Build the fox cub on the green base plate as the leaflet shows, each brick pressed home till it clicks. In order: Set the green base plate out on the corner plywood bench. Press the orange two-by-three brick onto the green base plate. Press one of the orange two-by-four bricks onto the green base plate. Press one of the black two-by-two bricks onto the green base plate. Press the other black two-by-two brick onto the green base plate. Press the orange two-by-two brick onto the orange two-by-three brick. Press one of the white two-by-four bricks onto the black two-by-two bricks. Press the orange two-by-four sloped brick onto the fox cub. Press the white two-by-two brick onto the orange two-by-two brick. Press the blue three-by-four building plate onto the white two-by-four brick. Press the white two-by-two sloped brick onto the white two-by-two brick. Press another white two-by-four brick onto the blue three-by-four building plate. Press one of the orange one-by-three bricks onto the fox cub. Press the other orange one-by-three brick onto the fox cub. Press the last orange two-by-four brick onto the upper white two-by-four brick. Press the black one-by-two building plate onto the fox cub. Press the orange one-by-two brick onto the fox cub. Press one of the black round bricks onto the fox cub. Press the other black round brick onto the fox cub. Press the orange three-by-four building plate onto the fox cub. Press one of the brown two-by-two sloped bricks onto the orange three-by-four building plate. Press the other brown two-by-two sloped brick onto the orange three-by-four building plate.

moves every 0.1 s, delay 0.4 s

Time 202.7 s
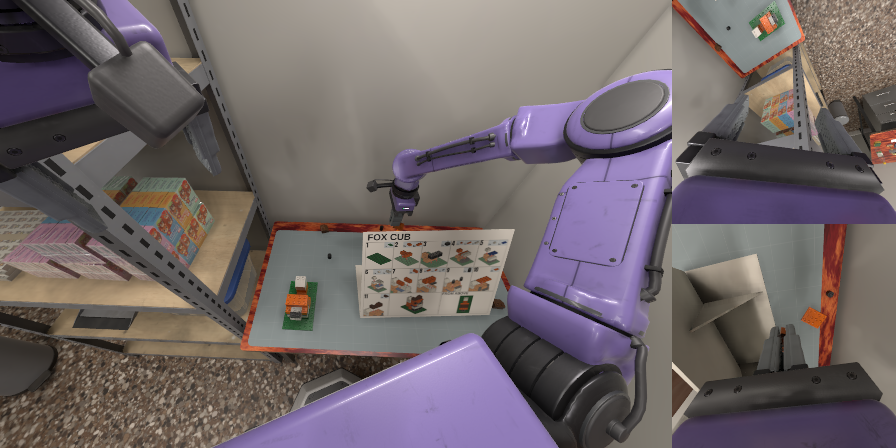C551 R541639364501600499496501600008e578530312 L458537291478596519432499427094e409510229

R441505465501472500500e468500505
R445514462500470500500e466505508
R454529461500473500500e464511511
R464541462499478500500e462517512
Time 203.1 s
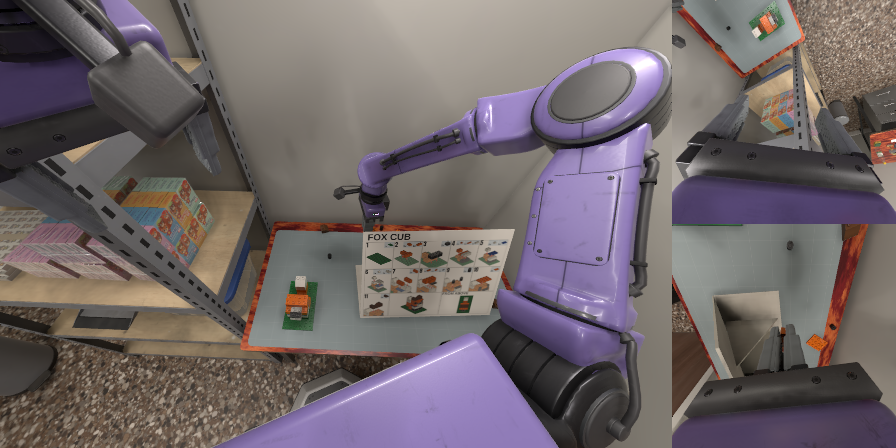C551 R516636353500600500476500597008e567527313 L458537291478596519432499427094e409510229

R474554464499483500500e460523513
R480561466499485500500e457528513
R484565468500483501500e456533512
R486565470500481501500e457536510
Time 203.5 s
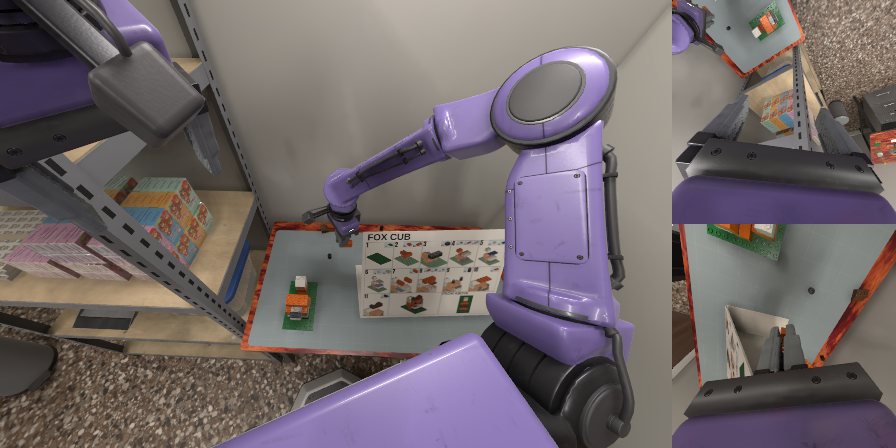C551 R501642342501600501449500586008e554530316 L458537291478596519432499427094e409510229

R489560473500479501500e462537507
R491553479500479501500e468535505
R495542487500485501500e477530504
R498533494500492501500e484524503
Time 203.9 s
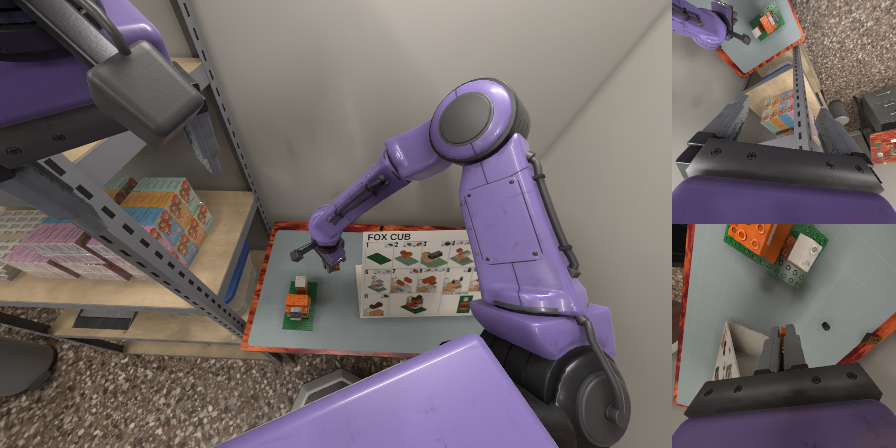C551 R494665329501600500431501573008e539540320 L458537291478596519432499427094e409510229

R500522498e489516501
R500512500e494509500
Re498503500
hold
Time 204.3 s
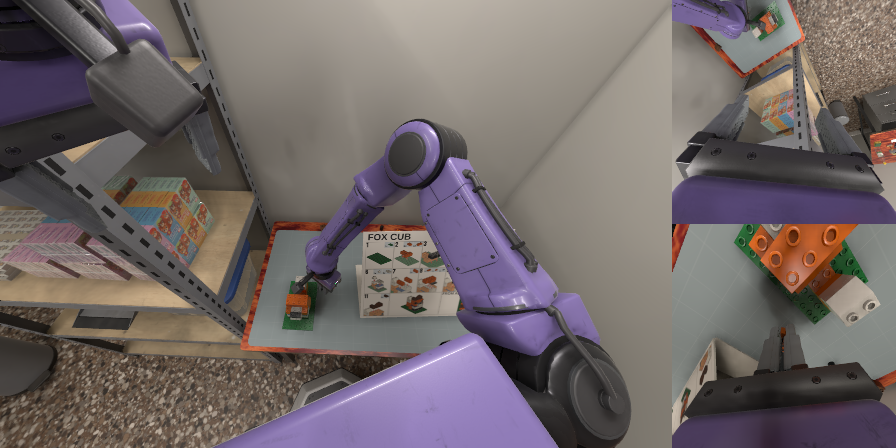C551 R491681324500600500419501558008e530551322 L458537291478596519432499427094e409510229

hold
hold
R500500500500500500510
hold
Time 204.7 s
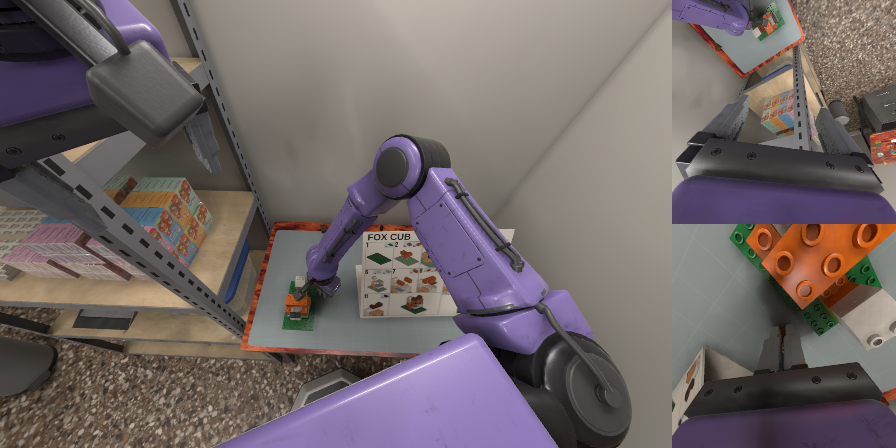C551 R491683324500600500419500558008e529553322 L458536291478596519432499427094e409510229

hold
hold
hold
hold
R500495500500488500500
